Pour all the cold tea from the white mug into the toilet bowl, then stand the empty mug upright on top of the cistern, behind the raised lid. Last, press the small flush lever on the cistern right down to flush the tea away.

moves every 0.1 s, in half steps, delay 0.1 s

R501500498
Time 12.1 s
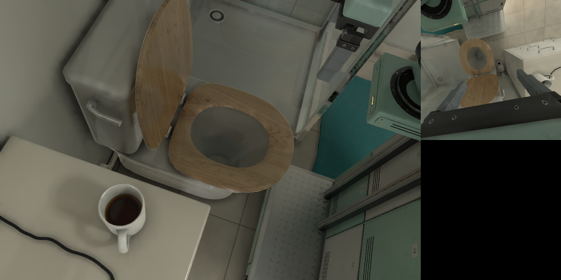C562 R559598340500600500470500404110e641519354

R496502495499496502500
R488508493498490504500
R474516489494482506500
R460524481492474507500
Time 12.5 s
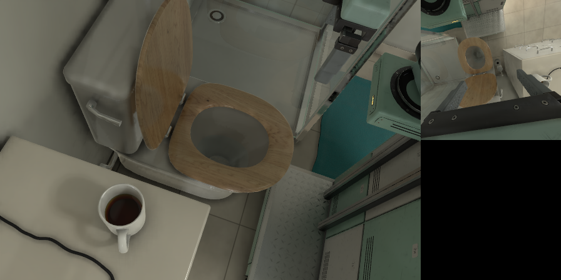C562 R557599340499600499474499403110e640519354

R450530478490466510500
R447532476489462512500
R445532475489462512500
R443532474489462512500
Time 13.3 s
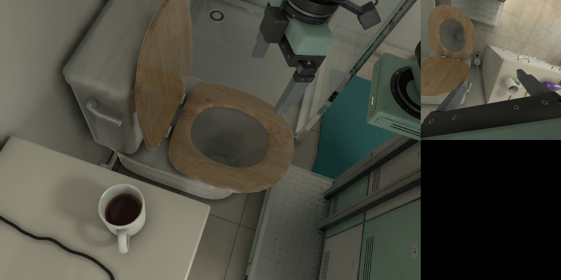C562 R536611331489598482523485404110e621520353

R446532474489462512500
R446532474489464512500
R448532474489464512500
R448532474488462514500
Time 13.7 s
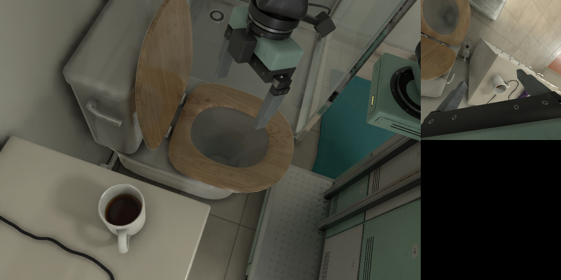C562 R526618326488595472548481415110e609522353

R448532474489462512500
R447532476489462512500
R450532475489462512500
R450532475489462512500
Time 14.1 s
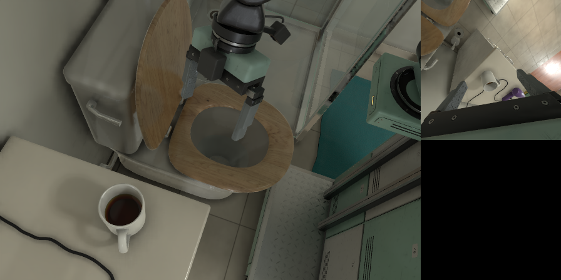C562 R515624321489592462570479431110e596526354

R451532474489462512500
R450532475489462512500
R450530475487462511500
R450530475487462511500
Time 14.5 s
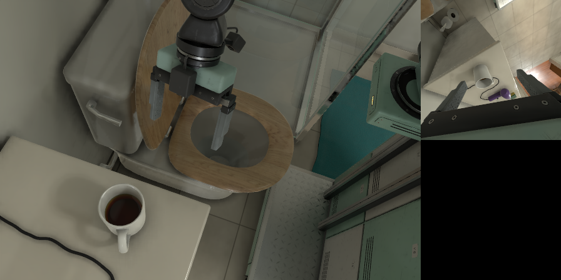C562 R505631317494588453587481454110e582533357

R450532475489464512500
R450532475488464514500
R451530476489462512500
R451530476489462512500
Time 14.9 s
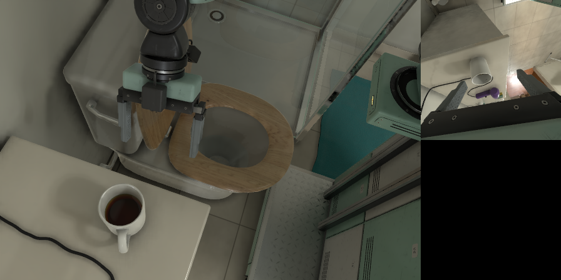C562 R495637312500583445597486478110e568543361

R451532476489462512500
R451532476489464512500
R452532479489464512500
R454530476489464512500
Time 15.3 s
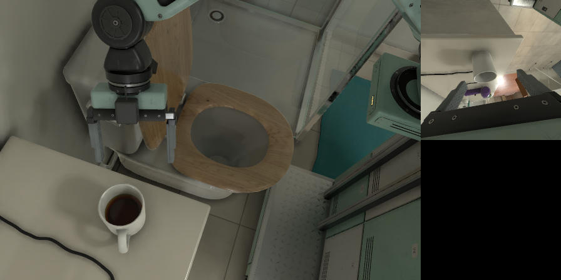C562 R485644308509580440600493505110e556557363

R460526481490470510500
R472518485494476508500
R484510492495486504500
hold
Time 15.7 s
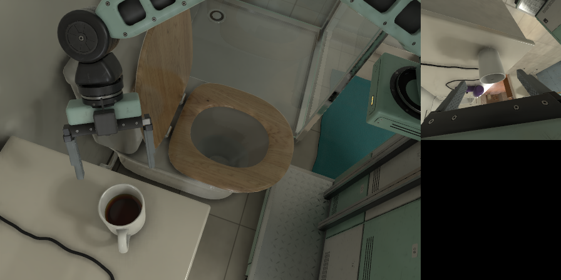C562 R478648305516577438597500525110e546572362

hold
hold
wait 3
R503496499
hold
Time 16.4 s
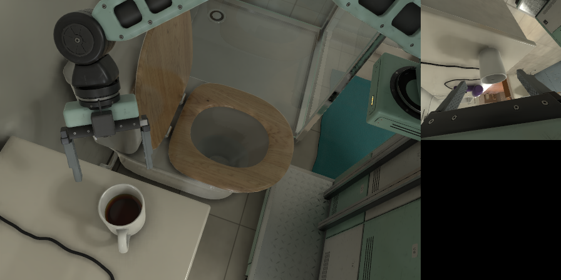C562 R478649304516576438597500525110e545574361

hold
hold
R505508491
R507518483
R512536470
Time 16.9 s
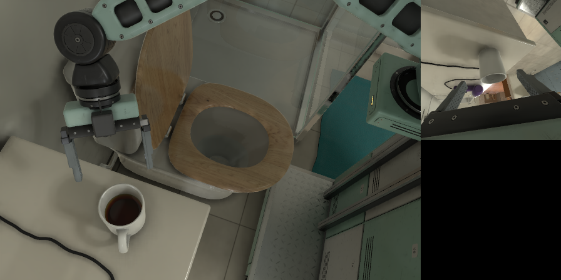C562 R478649304516576438597500525110e545573361

R513548459
R516558452e490520472
R516558454
R512548461
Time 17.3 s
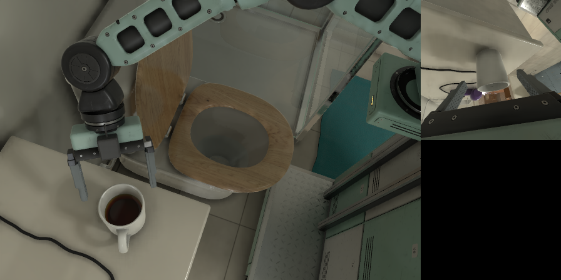C562 R480658297517576437597500526110e544577358

R510540469
R509528475
R507522479
R504512488
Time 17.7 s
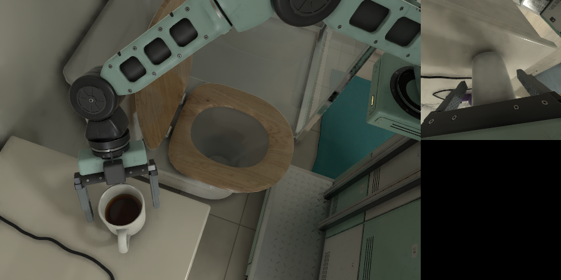C562 R482666290517576438597500526110e542581354

R503504495
hold
R503498499500500500460
R500498500500500500460
R500498500500500500460
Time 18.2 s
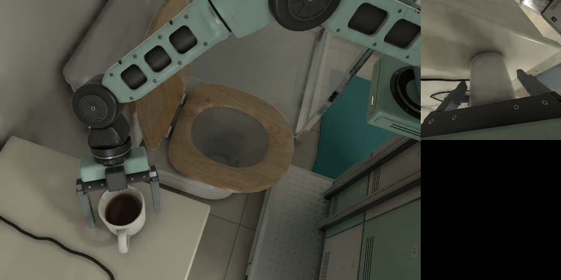C562 R482668289517576438597500525110e542581353

hold
R503498499500500500460
R503498499500500500490
R503496499500500500490
